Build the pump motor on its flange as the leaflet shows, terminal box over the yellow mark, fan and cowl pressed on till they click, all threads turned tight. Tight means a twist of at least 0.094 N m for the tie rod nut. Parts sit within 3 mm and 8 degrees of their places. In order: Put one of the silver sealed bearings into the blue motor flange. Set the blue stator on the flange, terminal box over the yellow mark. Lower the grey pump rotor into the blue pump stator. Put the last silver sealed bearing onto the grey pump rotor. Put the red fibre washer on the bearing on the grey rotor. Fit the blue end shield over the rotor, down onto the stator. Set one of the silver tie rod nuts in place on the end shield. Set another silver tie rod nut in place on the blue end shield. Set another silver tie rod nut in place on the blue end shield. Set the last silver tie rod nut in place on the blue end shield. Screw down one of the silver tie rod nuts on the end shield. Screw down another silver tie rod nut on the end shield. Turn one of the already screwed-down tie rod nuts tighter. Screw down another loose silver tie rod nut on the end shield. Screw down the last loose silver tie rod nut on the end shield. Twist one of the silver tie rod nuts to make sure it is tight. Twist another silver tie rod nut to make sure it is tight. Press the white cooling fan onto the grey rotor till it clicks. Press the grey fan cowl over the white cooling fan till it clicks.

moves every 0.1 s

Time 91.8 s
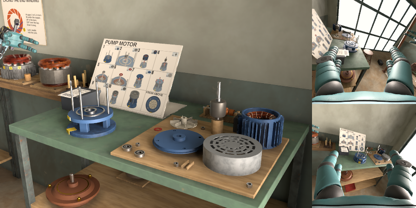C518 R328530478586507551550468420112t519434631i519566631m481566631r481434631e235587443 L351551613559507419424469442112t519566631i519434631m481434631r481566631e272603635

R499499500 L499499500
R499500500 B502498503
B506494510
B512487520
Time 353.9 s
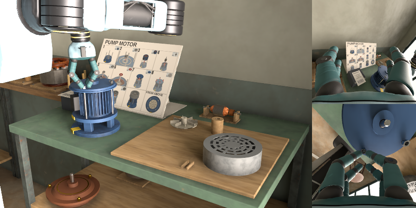C518 R440568513500600500591500541007t518488631i519511631m481511631r481489631e504515472 L369516583593507535535468412112t519566631i519434631m481434631r481566631e326568513

R509500505500429500500
R508500507500429500500
R506500508500429500500
R504500509500428500500
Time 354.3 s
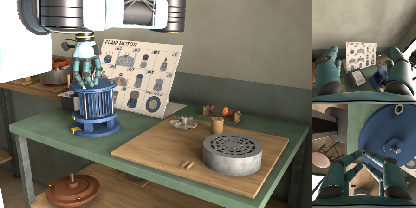C518 R442568515500600500529500596007t518488631i519511631m481511631r481489631e505513471 L369516583593507535535468412112t519566631i519434631m481434631r481566631e326568513

R501501510500430500500
R500502509500439500500
R499503506500451500500
R499503503500470500500
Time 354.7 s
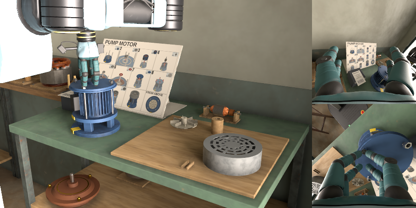C518 R442569519500600500465500594007t518488631i519511631m481511631r481489631e504512473 L369516583593507535535468412112t519566631i519434631m481434631r481566631e326568513

R499501500500485500500
R500500499
hold
hold
R500501498501503500500t500505500i500495500m500495500r500505500
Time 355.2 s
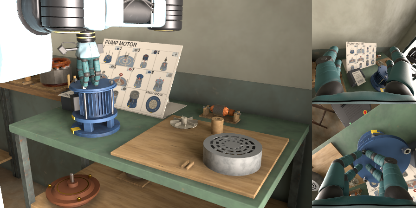C518 R442570519500600500453500588007t518488631i519511631m481511631r481489631e504512474 L369516583593507535535468412112t519566631i519434631m481434631r481566631e326568513

R501502498501508500500
R501503496500517500500t500505500i500495500m500495500r500505500
R502504494500528500500t500505498i500493497m500493497r500507497
R502504491500545500500t500508496i500488495m500489495r500511495
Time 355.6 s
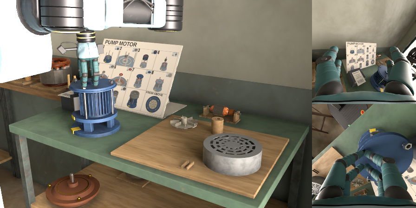C518 R442570518499600500469500595000t518493631i519508631m481507631r481493631e504513473 L369516583593507535535469412112t519566631i519434631m481434631r481566631e326568513

R501505489500559500500t500508496i500488494m500488494r500512494
R499504488500568499500t500508497i500487494m500488494r500512494
R497504487499571499500i500486494m500487494r500513494
R495505488499572499500t500509496i500485493m500486493r500514493
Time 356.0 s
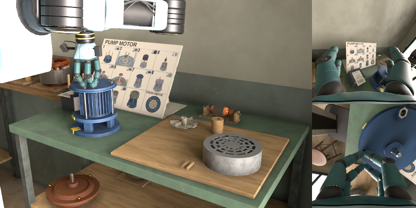C518 R442570515499600501531500595000t518494630i519507630m481506631r481494631e505515471 L369516583593507535535469412112t519566631i519434631m481434631r481566631e326568513

R493505490499573500500t500510495i500484492m500485492r500515492
R492505492500573500500t500511495i500482491m500483491r500517491
R491505494500571500500
R491505496499562500500t500513494i500480490m500481490r500519490
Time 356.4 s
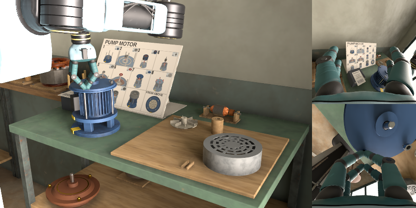C518 R439570512500600501596500528000t519494630i519507630m481506630r481495630e504517472 L369516583593507535535469412112t519566631i519434631m481434631r481566631e326568513

R493505498499550500500i500479489m500480489r500520489
R496505498499531500500t500514493i500478488m500479488r500521488
R499505498499516500500t500515492i500477487m500478487r500522487
Ri500476486m500477486r500523486
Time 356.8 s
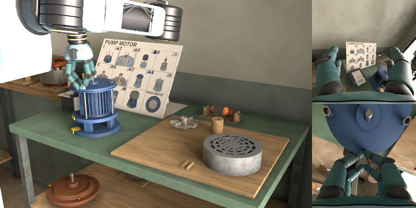C518 R437570512500600501599500483000t519494630i519506630m481505630r481495630e503519473 L369516583593507535535468412112t519566631i519434631m481434631r481566631e326568513

R501505498t500516491i500475485m500476485r500524485
Rt500517491i500474484m500475484r500525484
R501505498499502500500t500518490i500473483m500474483r500526483
R499505499499512500500i500472482m500473482r500527482
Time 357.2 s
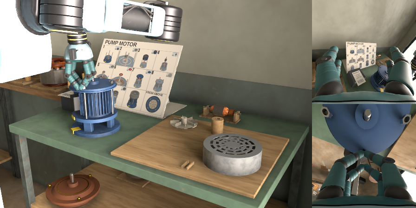C518 R437570512500600501598500482000t519494630i519506630m481505630r481495630e503519473 L369516583593507535535468412112t519566631i519434631m481434631r481566631e326568513

R497506500499525500500t499519489i500471481m500472481r500528481
R496506501499534500500
R496506501499537500500t500521488i500469479m500470479r500530479
R496506502498538500500
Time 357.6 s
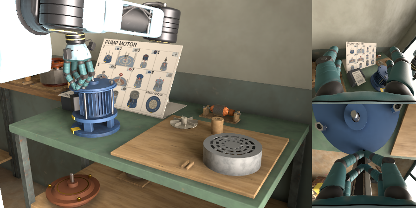C518 R435570513500600501587500450000t519494630i519506630m481505630r481495630e501520474 L369516583593507535535468412112t519566631i519434631m481434631r481566631e326568513

R496506502499538501500t500522487i500467477m500468477r500531477
R497506503499538501500t500523486i500467476m500468476r500532476
R498506503499536501500i500466475m500467475r500533475
R499506502499526501500t499524485i500465474m500466474r500534474
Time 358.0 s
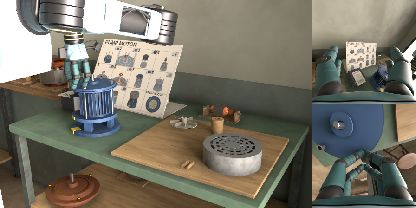C518 R434570514501600501557500418000t519494630i519506630m481505630r481495630e499522476 L369516583593507535535468412112t519566631i519434631m481434631r481566631e326568513

hold
hold
hold
hold
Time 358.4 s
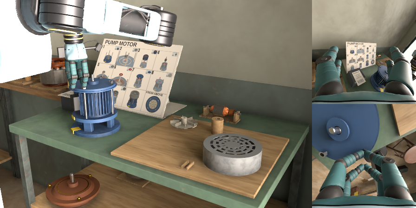C518 R433570515501600501547500412000t519494630i519506630m481505630r481495630e499522476 L369516583593507535535468412112t519566631i519434631m481434631r481566631e326568513

R500506500499513501500
R500506502499524501500
R500506503499533501500
R500506503500533501500
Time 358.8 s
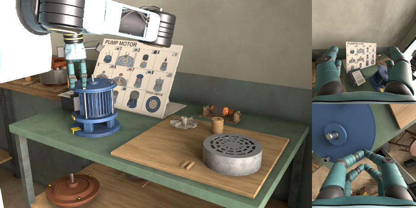C518 R433570516501600500527500404000t519494630i519506630m481505630r481495630e498523477 L369516583593507535535468412112t519566631i519434631m481434631r481566631e326568513

R500506502500524501500
hold
hold
hold
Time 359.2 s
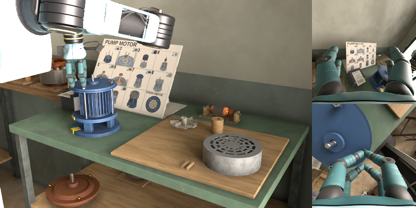C518 R433570517501600501507500400000t518494630i519507630m481505630r481495630e498524477 L369516583593507535535469412112t519566631i519434631m481434631r481566631e326568513

hold
R501506500499513501500
R501506502499524501500
R502506503500533501500
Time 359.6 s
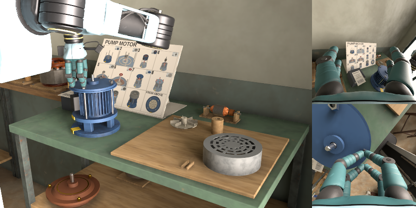C518 R433570517501600500495500400000t518494630i519507630m481505630r481495630e497524477 L369516583593507535535468412112t519566631i519434631m481434631r481566631e326568513

R502506503500533501500
R502506502500524501500
R501506500500513501500
R501506499
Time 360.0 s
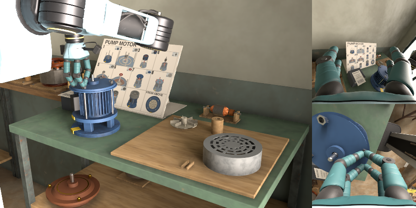C518 R433570519501600500467500406000t517494630i519507630m481505630r481495630e497525478 L369516583593507535535468412112t519566631i519434631m481434631r481566631e326568513

hold
hold
R501506500500513501500
R502505502500524501500
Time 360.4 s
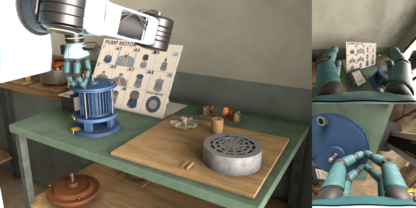C518 R433570519501600500463500407000t517494630i519507630m481505630r481495630e497525478 L369516583593507535535468412112t519566631i519434631m481434631r481566631e326568513

R503505503500533501500
R503506503501534501500
R503506502501525501500
hold
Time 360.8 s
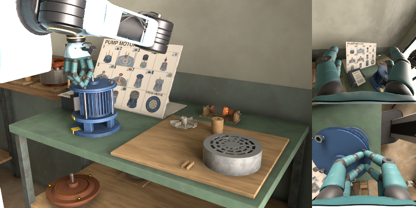C518 R434570520501600500433500426000t516493631i519507631m481505630r481495630e496527477 L369516583593507535535469412112t519566631i519434631m481434631r481566631e326568513

R501506500
hold
hold
R502506500500512501500
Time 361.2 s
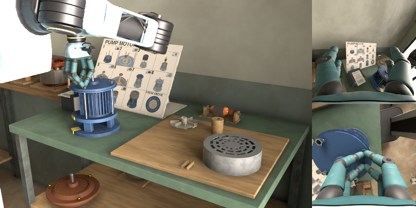C518 R434570520500600499430500428000t516493630i519507631m481505630r481495630e496527477 L369516583593507535535469412112t519566631i519434631m481434631r481566631e326568513

R503506502500524500500
R505506502501533500500e503501497
R505506502501534500500e505493498
R504506501501524501500e506493497
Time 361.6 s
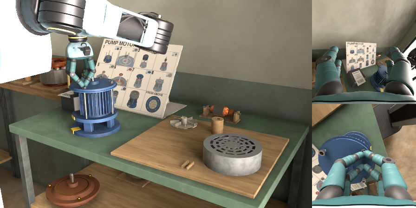C518 R436570521501600499412500453000t516493630i519506630m481505630r481495630e497526477 L369516583593507535535468412112t519566631i519434631m481434631r481566631e326568513

R503506500501513501500e504497497
Re502500498
hold
hold
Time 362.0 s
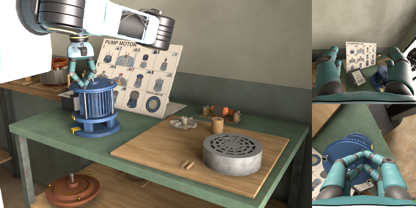C518 R436570521500600499407500463000t516494630i519506630m481505630r481495630e497525477 L369516583593507535535468412112t519566631i519434631m481434631r481566631e326568513

R503506499501512500500
R505506500501523500500
R506506500501532500500
R506506500501533500500
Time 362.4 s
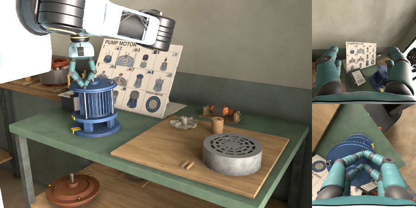C518 R437570521500600499401500483000t516494630i519506630m481505630r481495630e498525477 L369516583593507535535468412112t519566631i519434631m481434631r481566631e326568513

R505506499501524500500
hold
R502506498501505500500
hold
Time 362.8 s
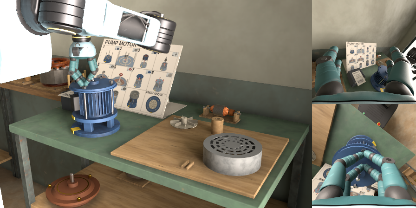C518 R438570522500600499400500503000t515494630i519507630m481505630r481495630e498526476 L369516583593507535535468412112t519566631i519434631m481434631r481566631e326568513

hold
R502504498m500467475r500533475
R502503498t503519490i500473483m500475483r500525483
R502500498t503506497i500490495m500492495r500508495
R501497498t502496500i500503500m500505500r500494500
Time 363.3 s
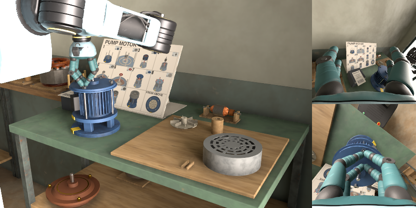C518 R438570522499600500400500504000t516493630i519507631m481506630r481494630e498526476 L369516583593507535535468412112t519566631i519434631m481434631r481566631e326568513

R501494498t502494501i500505501m500507501r500493501
R501492498t501494501i500506501
R500494499t501497501i500504501
Rt501499500i500501500
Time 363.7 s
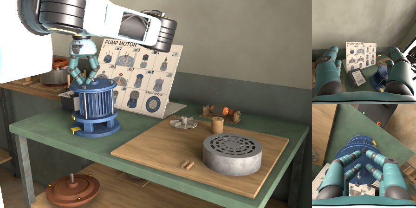C518 R438568522500600500400500504008t518488631i519512631m481512631r481489631e498525476 L369516583593507535535469412112t519566631i519434631m481434631r481566631e326568513

hold
hold
hold
R500498498500498500500
R500496498500496500500
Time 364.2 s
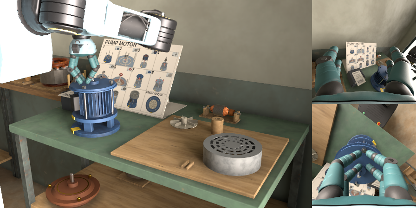C518 R438567522500600500400500503008t518488631i519512631m481512631r481488631e498525476 L369516583593507535535468412112t519566631i519434631m481434631r481566631e326568513

R499493498500491500500
R498490499500485500500e501486504
R496488498500476500500e501481505
R495487498500466500500e500480506
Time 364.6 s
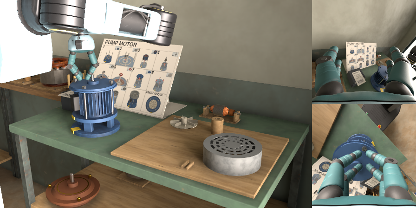C518 R437564522500600500402500483008t518488631i519512631m481512631r481488631e498521477 L369516583593507535535468412112t519566631i519434631m481434631r481566631e326568513

R494487498500452500500
R493488499500441500500
R494491501500433500500
R496494504500431500500
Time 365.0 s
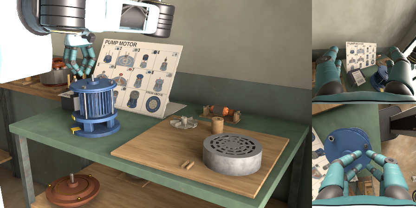C518 R435560522500600500436500423008t518488631i519512631m481512631r481488631e498517479 L369516583593507535535468412112t519566631i519434631m481434631r481566631e326568513

R500497508500430500500
R503499511500430500500
R507500514500429500500
R510500517500429500500
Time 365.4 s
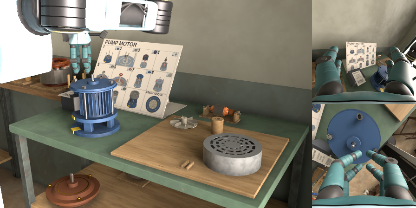C518 R436560526500600499516499401008t518488631i519512631m481512631r481488631e496514481 L369516583593507535535468412112t519566631i519434631m481434631r481566631e326568513

R512499519500429500500
R514499521501430500500
R516499522501430501500
R518500523501430501500
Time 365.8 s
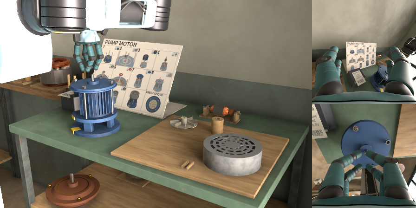C518 R441560534500600499584500446008t518488631i519512631m481512631r481488631e496512482 L369516583593507535535468412112t519566631i519434631m481434631r481566631e326568513

R519500523501429500500
R518500522501429500500
R517501521501429500500
R515502519501429500500
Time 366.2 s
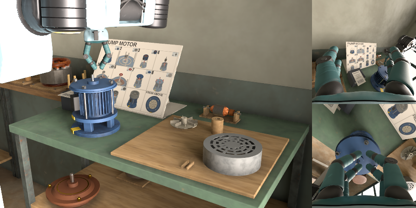C518 R447560543500600499596500528008t518488631i519512631m481512631r481488631e495511483 L369516583593507535535468412112t519566631i519434631m481434631r481566631e326568513

R514505516501429500500
R511507513501430500500
R508509511500430500500
R506509510500431500500
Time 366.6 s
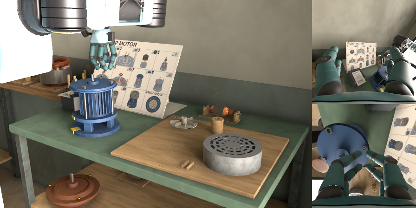C518 R450562547500600500552500585008t518488631i519512631m481512631r481488631e493511484 L369516583593507535535468412112t519566631i519434631m481434631r481566631e326568513

R503509508500439500500
R502509506501451500500
R501506503501470500500
hold
